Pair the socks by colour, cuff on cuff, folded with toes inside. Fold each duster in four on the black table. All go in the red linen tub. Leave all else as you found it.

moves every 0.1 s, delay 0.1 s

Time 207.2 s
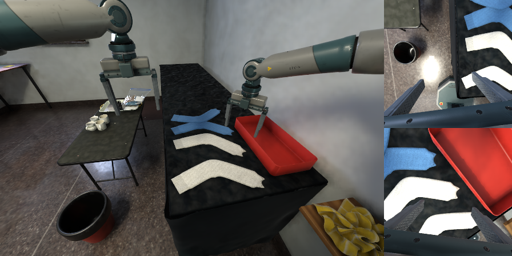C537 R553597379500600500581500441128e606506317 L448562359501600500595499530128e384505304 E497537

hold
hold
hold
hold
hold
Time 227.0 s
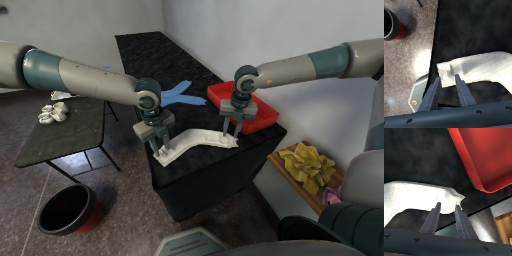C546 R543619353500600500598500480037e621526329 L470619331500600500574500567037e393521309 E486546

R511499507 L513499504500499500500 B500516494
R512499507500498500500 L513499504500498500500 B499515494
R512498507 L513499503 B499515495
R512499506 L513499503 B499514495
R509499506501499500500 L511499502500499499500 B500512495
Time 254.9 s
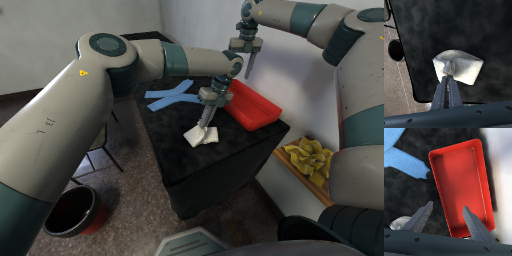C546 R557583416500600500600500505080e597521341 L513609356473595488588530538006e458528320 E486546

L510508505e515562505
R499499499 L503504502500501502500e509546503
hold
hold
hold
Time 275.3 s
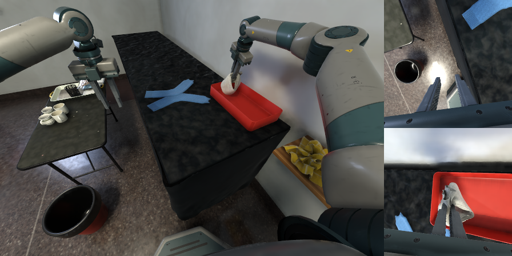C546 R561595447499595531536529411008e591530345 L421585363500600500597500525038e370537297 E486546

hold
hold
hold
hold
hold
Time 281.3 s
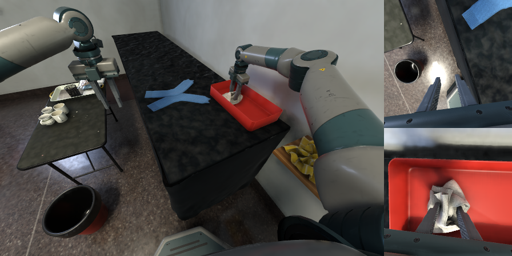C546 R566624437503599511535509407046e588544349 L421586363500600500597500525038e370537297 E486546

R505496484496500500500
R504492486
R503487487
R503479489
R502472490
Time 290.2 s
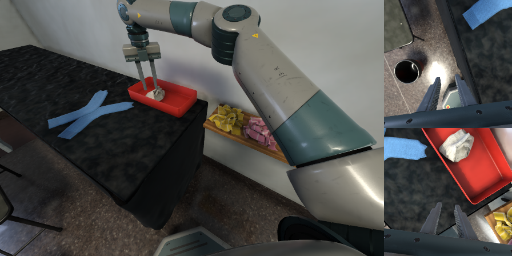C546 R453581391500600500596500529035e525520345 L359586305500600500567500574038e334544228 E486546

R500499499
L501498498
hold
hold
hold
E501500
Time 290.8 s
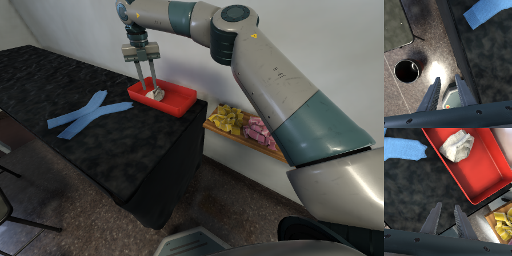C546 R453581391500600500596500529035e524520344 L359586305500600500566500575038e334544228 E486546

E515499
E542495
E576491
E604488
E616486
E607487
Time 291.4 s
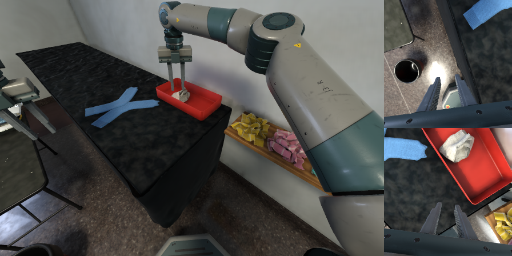C544 R494582397500600500600500505035e552521334 L381586336500600500582500557038e339545268 E500544

E579490
hold
hold
hold
hold
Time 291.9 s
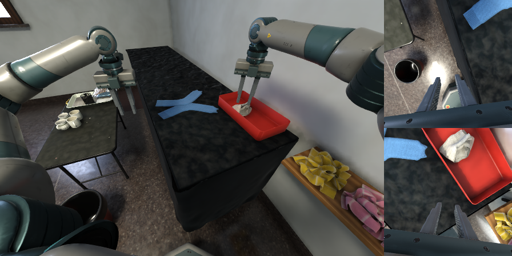C541 R559583385500600500594500466035e589522305 L432587373500600500598500520038e366546326 E522541

hold
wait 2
R504498491 L505501522502501500500
R508497484 L509502545504502501500
R512496479 L513505564506503501500
R514496477 L515506570507504501500
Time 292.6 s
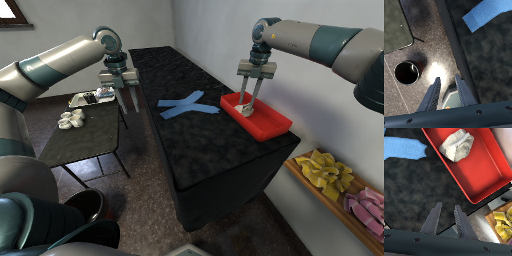C541 R561583384500600500594500465035e592521304 L434588376500600501598499519038e370546329 E523541

R514496476 L514508571508504501500
R513495475 L513509570509504501500e533499527
R513496474 L511510567509503501500
R514496474 L511511565509503502500
R514496475 L510511562509503502500
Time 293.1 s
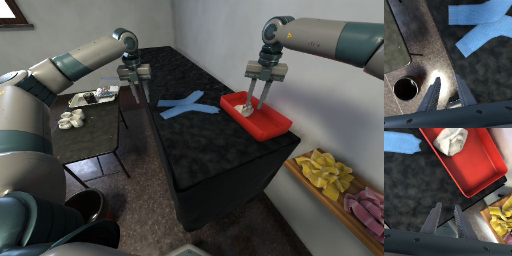C541 R566581375501600501594500465035e603518297 L439591405500600509599499514038e382546340 E523541

R514496475 L510513559509504502500
R513496476 L509513556509504501500
R513496475 L507515553509504501500
R513496475 L506515551509504501500e527505514
R513496475 L505515548509503501497
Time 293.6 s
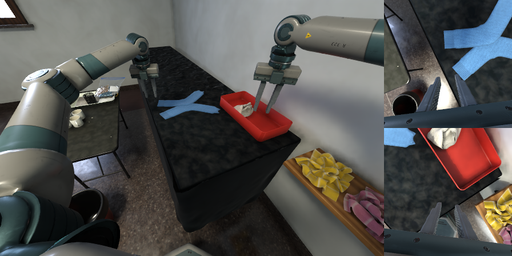C541 R571580366500600501594500465035e613516290 L443597428499598519600499509038e394547348 E523541

R514496475e518496485 L504516545509503501500
R514495475 L503516542509503501500
R514495476 L501517538509504501500
R513496475 L500517535509504501500
R513497475 L499518532508503500500
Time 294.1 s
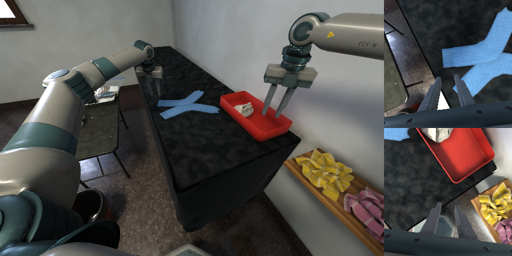C541 R576579357500600501594500465035e621514283 L444604446499596529600500505035e403549353 E523541

R513497476 L499520529506502499500
R510497482 L499522527505501498500
L499524525504501498500
L499526522504501498500
L498528520504501498500
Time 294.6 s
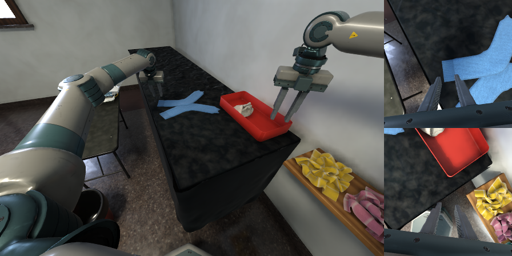C541 R580578349500600500594500465035e627514277 L444612458501593536600498502035e409554355 E523541

L497529517504501498500
L497528515504501498500
L497520510
L499511505
hold
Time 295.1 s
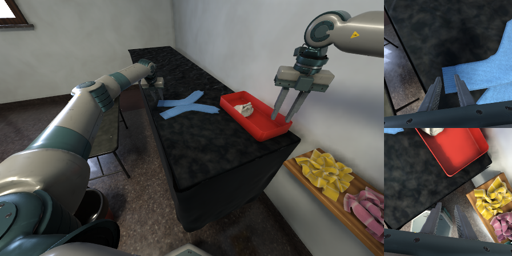C541 R580578349500600500594500465035e627514277 L443623465504592540600495500035e414560357 E523541

L500499499501500500500
hold
hold
hold
hold
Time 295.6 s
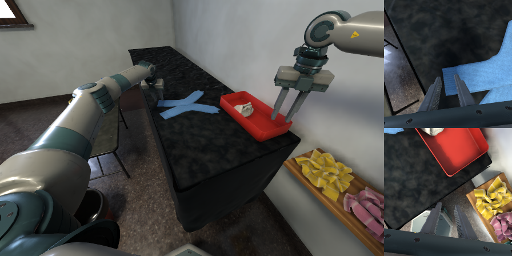C541 R580578349500600500594500465035e627514277 L443624466505591541600495500035e414561357 E523541

L501498497
R502500498 L502497497
hold
hold
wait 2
L500505499
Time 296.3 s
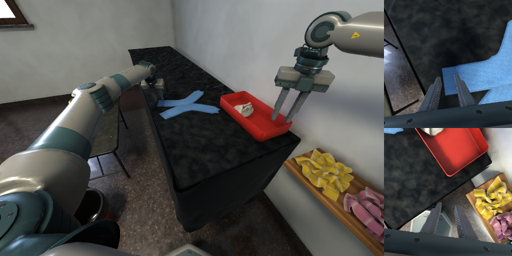C541 R581578349500600500594500465035e627514277 L443624466505591541600495500035e413561356 E523541

L499512501
L499516502
L499516502
L499512501
L500508500
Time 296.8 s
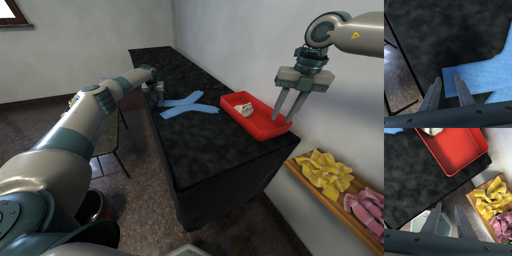C541 R581578349500600500594500465035e627514277 L442629466505591540600495500035e415563357 E523541

hold
L500501499501500500495
L501500499
L501500499500500500490
L501500499
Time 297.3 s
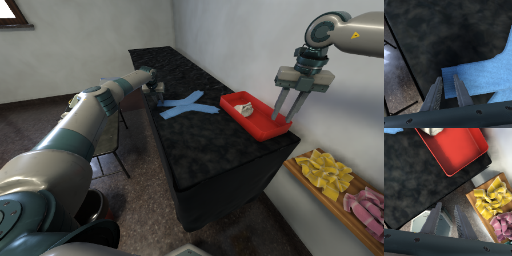C541 R581578349500600500594500465035e627514277 L443630467505591541600494500026e415565357 E523541

L502500498500500501493
L503500499
L503501498500499502495
L504501499
L505501498500499501495
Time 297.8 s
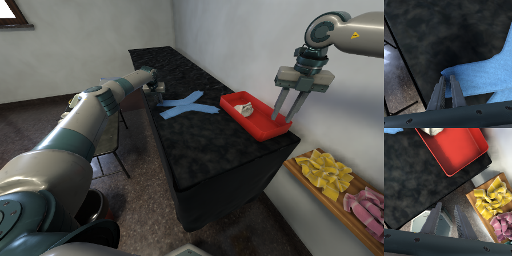C541 R581578349500600500594500465035e627514277 L443630467505591541600495500014e416565357 E523541

L506501498500500501500
L505501498500500501497
L505501499
L504501499
L504501499500500501500
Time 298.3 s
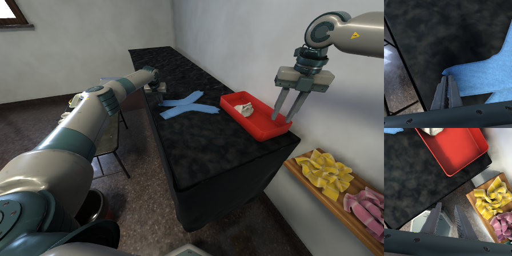C541 R581578349500600500594500465035e627514277 L445630467503591541600496501005e418564358 E523541

hold
hold
hold
hold
L505489494e500492502
L509477491501499500500
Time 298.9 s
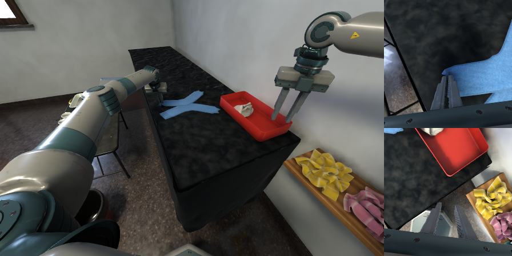C541 R581578349500600500594500465035e627514277 L445630467502591541600497501005e418564358 E523541

L512465489
L512458487501499501500
L515455487501500501500
L516454487501500501500
L518453489
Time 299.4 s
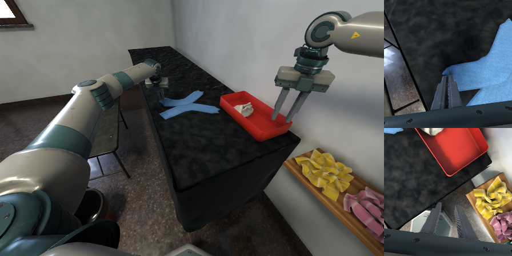C541 R581578349500600500594500465035e627514277 L449619464501591542600498502004e414558357 E523541

L519452489502500501500
L522451489502501501500
L524449490503503501500e506476501
L527447491504505500500
L530446492505506500500
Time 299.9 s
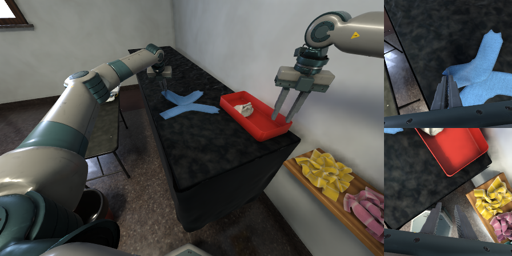C541 R581578349500600500594500465035e627514277 L457601460501590544600499501004e413551357 E523541

L532446492505506500500
L534445493505506501500
L534445493504506501500
L532446492504506501500
L530447491504509503500e520474501
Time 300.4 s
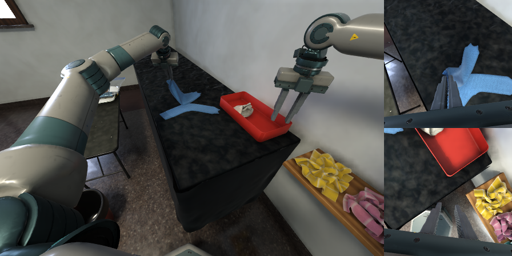C541 R581579349500600500594500465035e627514277 L469582458504587550600500493004e416542357 E523541

L528448489504512505500
L527448488504516507500
L526447487503517508500
L524447487503518509500
L524449487503518509500
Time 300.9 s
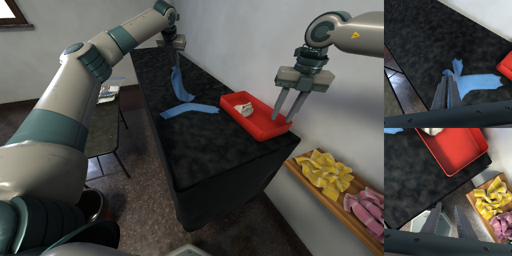C541 R580578349500600500594500465035e627514277 L480561454507584553597507477004e422531357 E523541

L524453486503518509500
L525457486503517509500
L525464485504517509500e518479497
L527471484504518509500
L527479483503519509500
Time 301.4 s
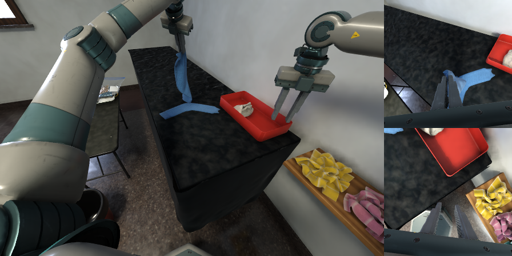C541 R580578349500600500594500465035e627514277 L489543449510583555587519455004e429522356 E523541

L529485482502520509500
L530489482502521509500
L532490481502522509500
R500499499 L533491480502523509500
L534492478502523509500
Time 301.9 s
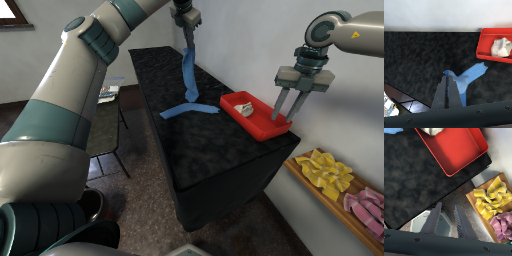C541 R580578349500600500594500465035e627514277 L500537443514583554569531435004e433518355 E523541

L535493477502522509500
L534494477502522509500e516493499
L534495477502522509500
L533495477502523509500
L532495478502523509500
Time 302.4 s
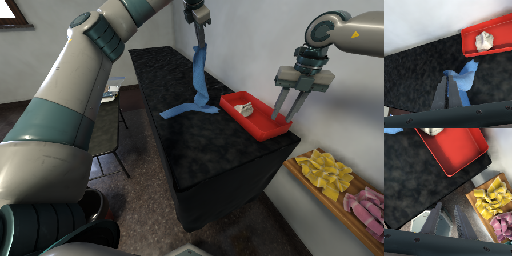C541 R580578349500600500594500465035e627514277 L512535436520583552545539420004e438516354 E523541

L531496479502523509500
L530497479502522509500
L528498480502522509500
L526499481503522508500
L525499482503522507500
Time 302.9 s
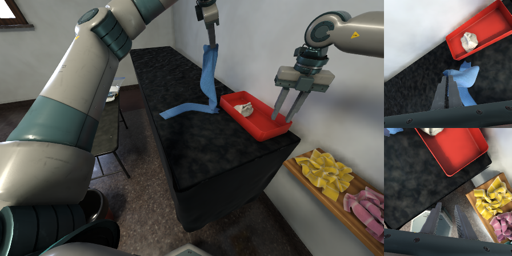C541 R580578349500600500594500465035e627514277 L524534428525585547514545412004e444514354 E523541

L523499483503522507500
L523499483503521506500
L522500483504521506500
L522501483504521506500e510500500
L521501484504522506500
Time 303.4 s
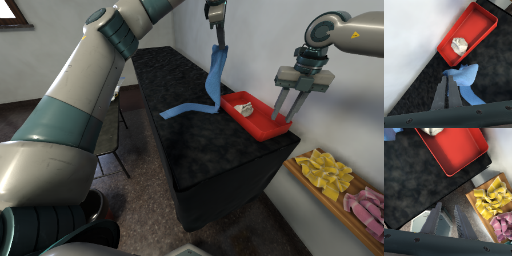C541 R580578349500600500594500465035e627514277 L534534421530585543481549415004e448514354 E523541

L520501484503522505500
L520501485503522505500
L519502485503522505500
L518503485504522506500
L517503485504521506500
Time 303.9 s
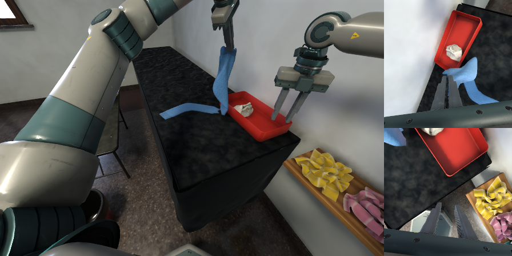C541 R580578349500600500594500465035e627514277 L542535416535586538457550425004e451515354 E523541

L516503485504521506500
L516503486504521505500
L514504487504522505500
L513505488503521505500
L508503491502515504500
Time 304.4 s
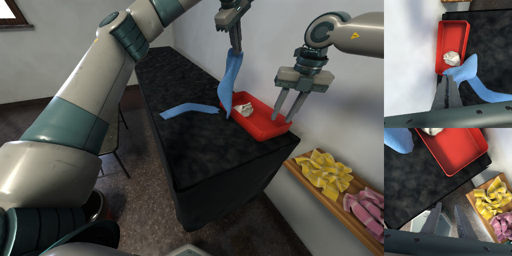C541 R580578349500600500594500465035e627514277 L549537410538587531432549446004e455516355 E523541

L505502494
hold
hold
hold
hold
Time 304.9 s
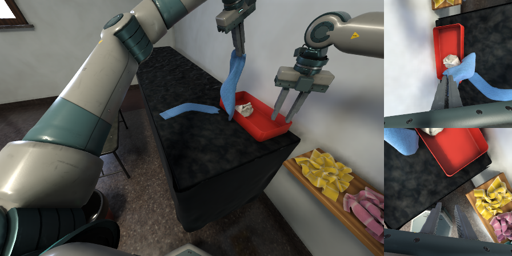C541 R580578349500600500594500465035e627514277 L551538408539588528424548457004e457517355 E523541

hold
L499499499
L498499499
hold
hold
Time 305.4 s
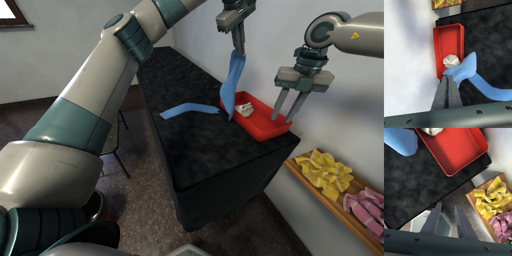C541 R580578349500600500594500465035e627514277 L551538408539588528424548457004e457517355 E523541

hold
hold
hold
hold
hold
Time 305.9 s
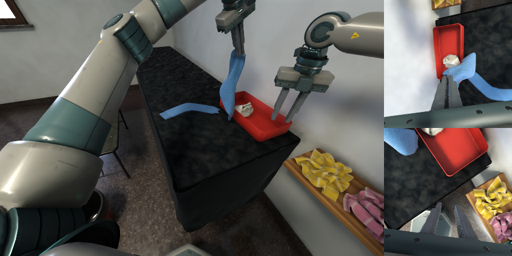C541 R580578349500600500594500465035e627514277 L551538408539588528424548457004e457517355 E523541

hold
hold
L499505499502505501500
L499511499503509502500e498506502
L499517499504512503500
L499519499505513503500
